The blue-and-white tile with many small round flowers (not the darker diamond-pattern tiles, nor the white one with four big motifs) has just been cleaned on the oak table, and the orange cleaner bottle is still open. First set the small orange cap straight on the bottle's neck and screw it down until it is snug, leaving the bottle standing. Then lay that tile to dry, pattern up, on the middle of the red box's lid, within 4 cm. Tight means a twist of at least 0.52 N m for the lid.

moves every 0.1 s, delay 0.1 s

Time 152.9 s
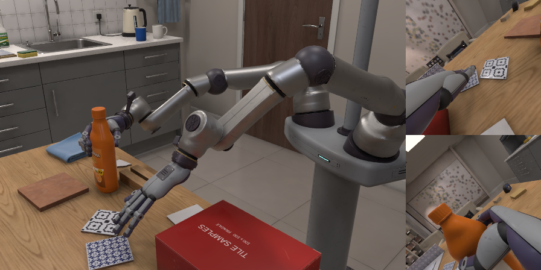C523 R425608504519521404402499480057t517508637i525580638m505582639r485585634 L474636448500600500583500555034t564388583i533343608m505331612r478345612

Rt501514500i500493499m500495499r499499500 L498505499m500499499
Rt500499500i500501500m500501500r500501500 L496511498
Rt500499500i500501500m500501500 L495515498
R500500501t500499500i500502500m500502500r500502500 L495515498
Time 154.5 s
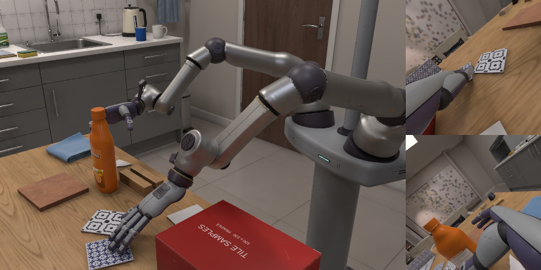C523 R429606532510524403400501490099t517494637i528609638m505609638r483609633 L471647447500600500583500555034t561386582i533342606m506330610r478340606

R501500499 Lm500502502
hold
L501501501
L504505503502500498500
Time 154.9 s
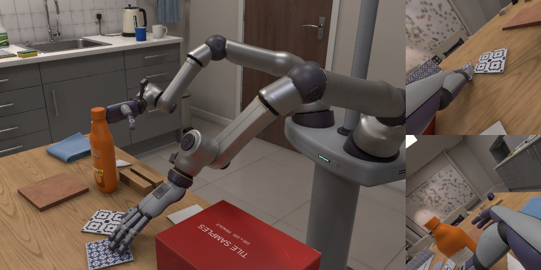C523 R429606532510525404401501490099t517494637i528609638m506609638r483609633 L471647447500600500583500555033t561386582i533342606m505330610r478340606

L508508505503500495500m500501502
L510511507504500494500m500504505
L513513508504500493500m500505507
L517513509504500494500
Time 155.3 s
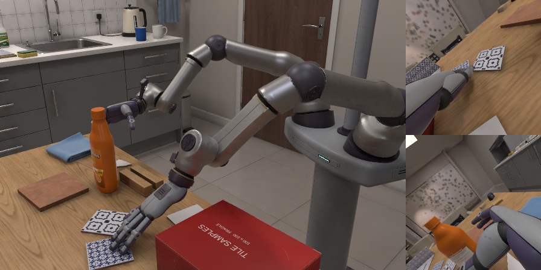C523 R429606532510525404401501490099t517494637i528609638m505609638r483609633 L472648449503600502583497555037t561386582i534340603m505325603r478338603

L521513509i500503504m500508512r500502503
L527513509m500510514
L531512509i499505506m500511515r501504506
L532512509i499505507m500512516r501505507
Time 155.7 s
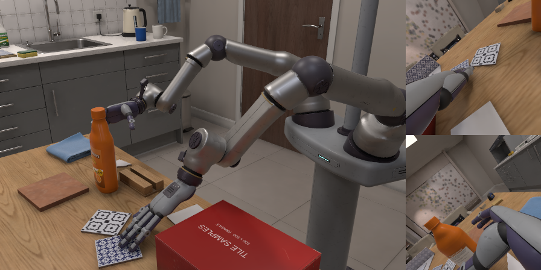C523 R429606532510525404401501490099t517494637i528609638m506609638r483609633 L479649452504600502584496555038t561386582i534338601m506323602r477336601

L532512509i499506507m500513517r501504506
L529512509i499506507m500514518
L524513508i499504505m500515517
L512510503502500496500i499505506m500515517r500504504
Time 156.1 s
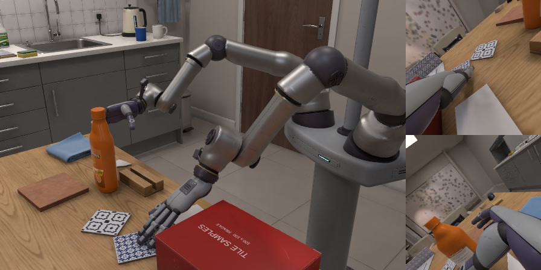C523 R429606532510525404401501490099t517494637i528609638m505609638r483609633 L488648454503600502583497556036t561386582i534341605m506325605r478338604

L502505498501500498500
L497499496501499499500m500515516
L496493496500499500500
L496484497498500499500i500498497r500498498
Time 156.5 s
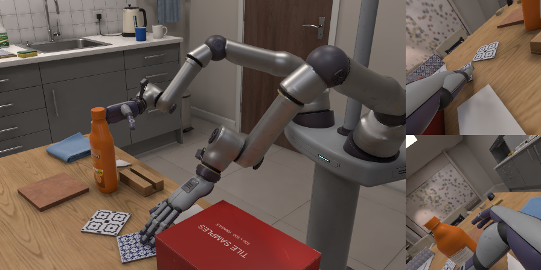C523 R429606532510525404401501490099t517494637i528609638m506609638r483609633 L488647453499600499583501555030t561386582i533345610m505334615r478342608

L494476498496501497500i500496496m500508507
L489473497492501495500i500496496m500495495
L486476495488502493500m500490491
L484483494485502493500m500490490
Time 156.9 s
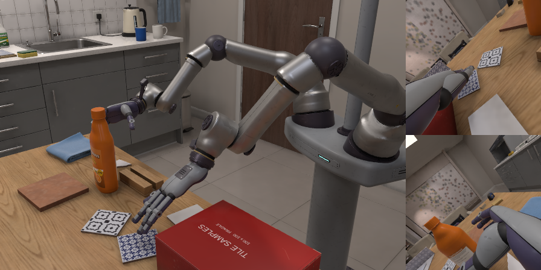C523 R429606532510525404401501490099t517494637i528609638m506609638r483609633 L484637451504599490584502554029t561386582i533341606m505339620r478340606

L483489492483502493500i500499499m500494493
L482494491483503493500
L482496490483503493500m500498497
L482497490483503493500i500499499m500498498
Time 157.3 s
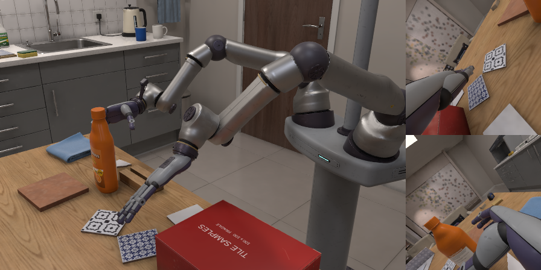C523 R429606532510525404401501490099t517494637i528609638m505609638r483609633 L477632446513593466587506549034t561386582i534341605m506330611r478340606

L483497491483503493500m500500499
L484497491484503494500m500501500
L485498491485503494500m500501501
L486498492486502495500
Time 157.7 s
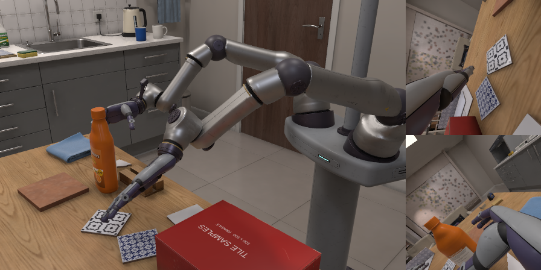C523 R429606532510525404401501490099t517494637i528609638m506609638r483609633 L471631442520583448589507545034t561386582i534340604m505330610r478340606

L488499493488502496500
L490499494490502496500
L491499495492502497500
L494499497495501498500
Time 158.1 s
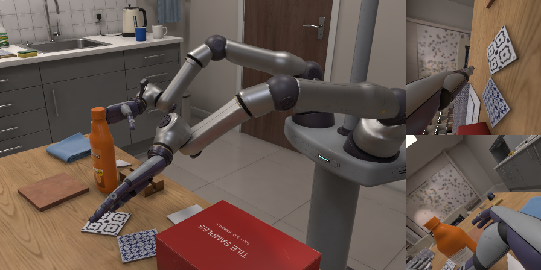C523 R429606532510525404401501490099t517494637i528609638m506609638r483609633 L466629437524569432591508541034t561386582i534340604m505330611r478340606

hold
hold
hold
hold
Lt510506504i500505506m500505506r500501501
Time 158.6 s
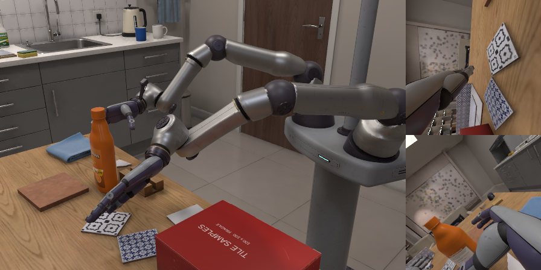C523 R429606532510525404401501490099t517494637i528609638m506609638r483609633 L465629437525567430591508540034t561386582i534340604m506330611r478340606

Lt524532520i498518518m500539527r502515513
Lt517565541i496528525m500596523r507571529
Lt483591549i496536525m500613494r510608506
Lt441594536i497527516m500587467r509606466
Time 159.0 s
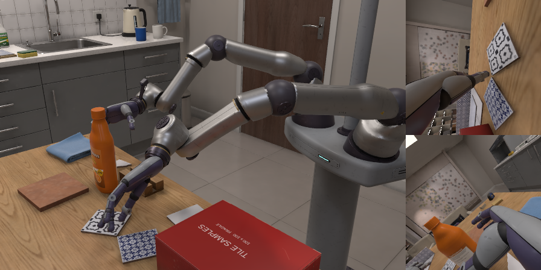C523 R429606532510525404401501490099t517494637i528609638m505609638r483609633 L465629437525567430591508540033t584430611i531362625m505398642r482384633

Lt444564515i498518508
Lt462534500
Lt486513497m500506490r500505489
L500501500t491502499i499505501m500504492
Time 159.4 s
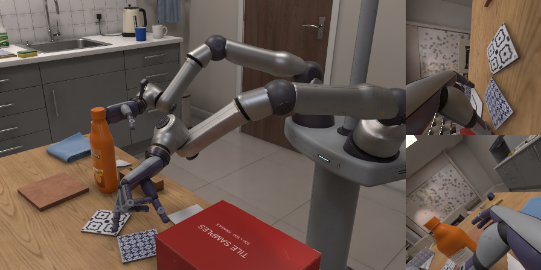C523 R429606532510525404401501490099t517494637i528609638m505609638r483609633 L465629437525567430591508540069t523509637i528386637m505460606r489468591

L498509500499501501500t495493500i499510501
L497518500499502501500i499507501m500501497
L497523500t499494500i500505500
L498521499t500495500i500504500
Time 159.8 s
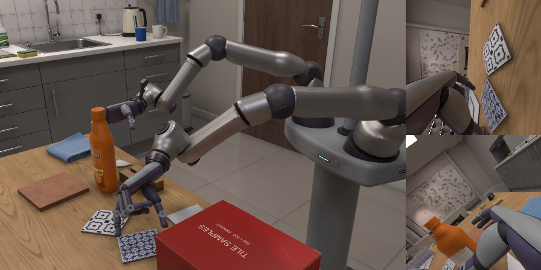C523 R429606532510525404401501490099t517494637i528609638m506609638r483609633 L464634437523567429592509538058t517504637i527394638m505464599r489470588

L499518500
L500513500t500496500
L500507500t500489501i500509501m500501496r500501496
L500504500t500498500i500501500m500500499r500499500
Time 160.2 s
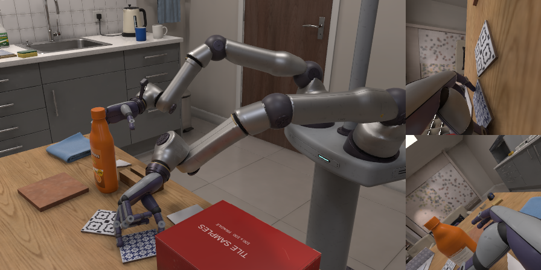C523 R429606532510525404401501490099t517494637i528609638m505609638r483609633 L463640437523567429592510538051t517499637i527398638m505464599r489470588

Lt500501500m500500501r500499501
hold
Lt501499500i500501500r500500501
L501503500i500504500
hold
Li500505500
hold
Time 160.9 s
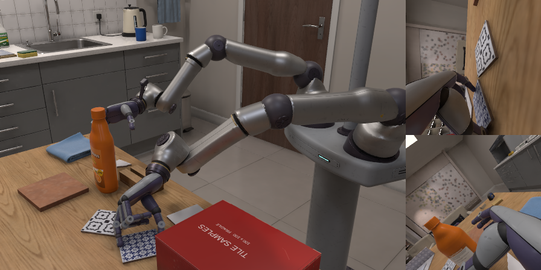C523 R429606532510525404401501490099t517494637i528609638m505609638r483609633 L463640437522567429592510538051t516500636i527400638m506464599r489469588

Li499505500
Li499506500
hold
Li499506500
Li500502500
Lt501485501i499514500m500500498r500501498
Lt502471499i498528498m500502495r500502495
Lt503460496i497540494m500502495
L501503500t504464496m500502495r500501495
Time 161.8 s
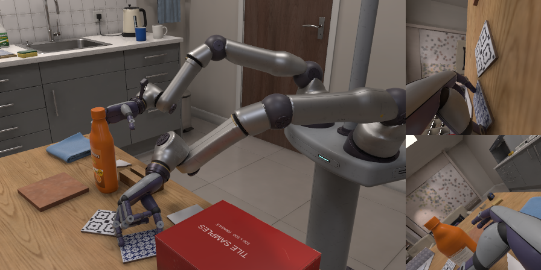C523 R429606532510525404401501490099t517494637i528609638m505609638r483609633 L463640437522567429592510538045t514495637i527402638m505464597r489470586

L501503500m500502495r500501495
Lm500502495r500501495
Lm500502495r500501495
L502502500m500501495r500501495
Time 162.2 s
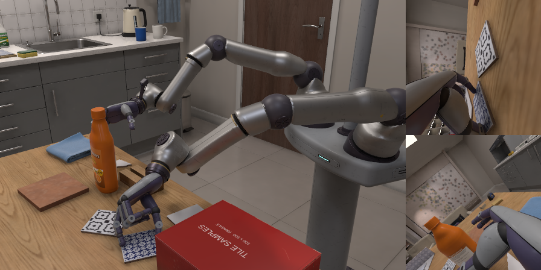C523 R429606532510525404401501490099t517494637i528609638m506609638r483609633 L463640437522567429592510538039t513492637i526406638m506467590r489472580

Lm500501495r500501495
Lm500501495r500500495
L501502500
Lm500500496r500500497
hold
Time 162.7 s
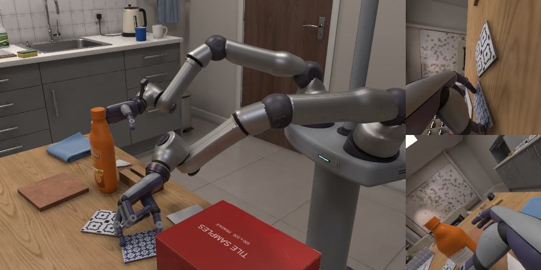C523 R429606532510525404401501490099t517494637i528609638m505609638r483609633 L463640437522567429592510538038t513492637i526406638m506469581r489472571

hold
L501500500m500499498
L501499500
L501496500
L501492500
L500485500
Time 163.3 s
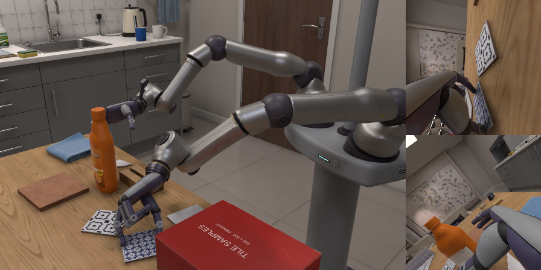C523 R429606532510525404401501490099t517494637i528609638m505609638r483609633 L463640437522567429592510538039t513493637i526406638m505468579r489473571

L499479501
L499470501
L500463501
L500457501500499500500
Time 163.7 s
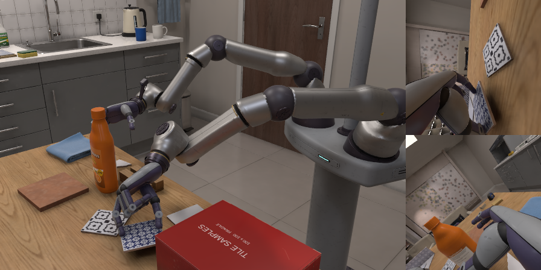C523 R429606532510525404401501490099t517494637i528609638m506609638r483609633 L463633437523567429592509538039t513493637i526406638m505468578r489473571

L501455501
L508455496500499500500
L518461491500498500500
L528474485500497500500
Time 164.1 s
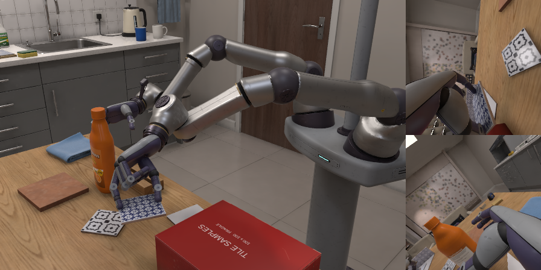C523 R429606532510525404401501490099t517494637i528609638m505609638r483609633 L464612436523567429592510539039t513493637i526406638m506468578r489473571

L536489480500497500500
L540497476500497500500
L542500476500496500500
L541501477501496499500
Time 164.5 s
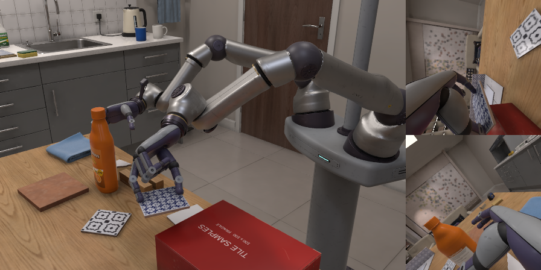C523 R429606532510525404401501490099t517494637i528609638m505609638r483609633 L479605429525567430590510542039t513493637i526406638m505468578r489473571

L541501477501497499500
L541500477500497500500
L540501477500496500500
L539501478
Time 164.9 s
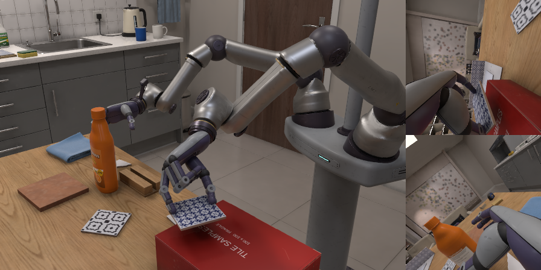C523 R429606532510525404401501490099t517494637i528609638m506609638r483609633 L497606419529567431588510546039t513493637i526406638m506468578r489473571

L536503479500497499500
L530508483500497499500
L523514487
L513517492500499500500
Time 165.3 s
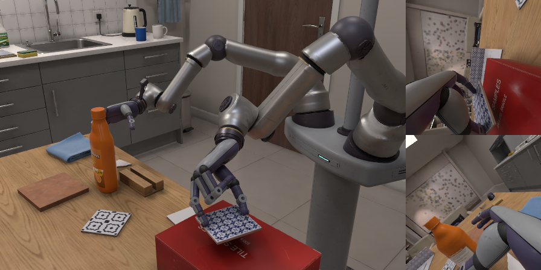C523 R429606532510525404401501490099t517494637i528609638m506609638r483609633 L513608410532567433586510550039t513493637i526406638m506468578r489473571

L504519497500499500500
L501516500
L501511500
L500506500
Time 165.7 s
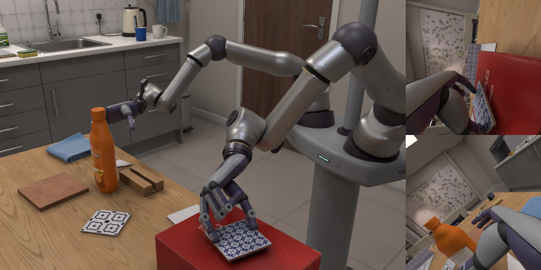C523 R429606532510525404401501490099t517494637i528609638m505609638r483609633 L516615408533567433585510551039t513493637i526406638m505468578r489473571

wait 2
Lt505469497i497532495m500500501r500500501
Lt504485501i499515500m500499508r500499507
Lt504506502i501493502m500497515r500497512
Lt503515500i501485500m500496518r500497513
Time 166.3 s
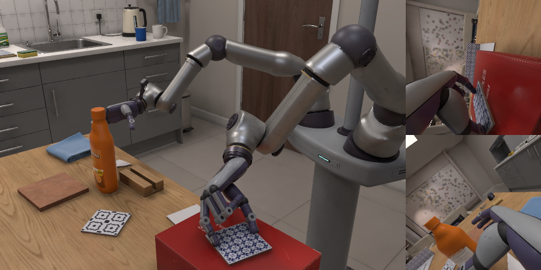C523 R429606532510525404401501490099t517494637i528609638m506609638r483609633 L516617408532567433585510551039t513493637i526406638m505468579r489473571

Lt504517498i502481498r500498510
Lt504517497i502483497r500499506
L500497500t504511497i501495499
L500487500t500501499i500501500
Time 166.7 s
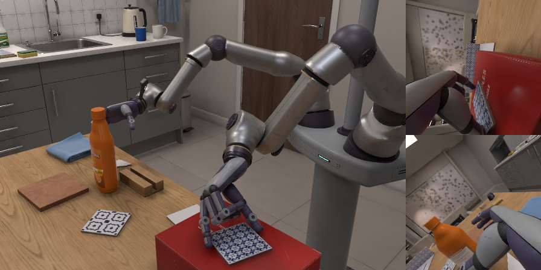C523 R429606532510525404401501490099t517494637i528609638m505609638r483609633 L516617408533567433585509551066t517509637i528388638m505464598r489470587

L502477502t499497501i500504501r500500501
L506469505t499496501
L512466510
L520467517
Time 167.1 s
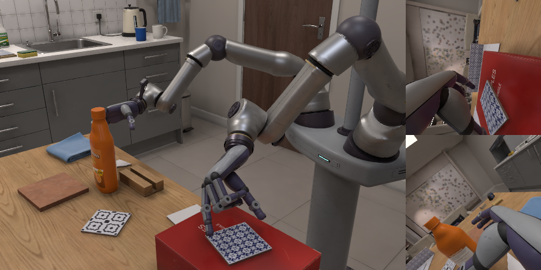C523 R429606532510525404401501490099t517494637i528609638m505609638r483609633 L518608409532567433585510551066t517510636i528390638m505464599r489469588

L525471521
L526474522
L524479519
L521483517
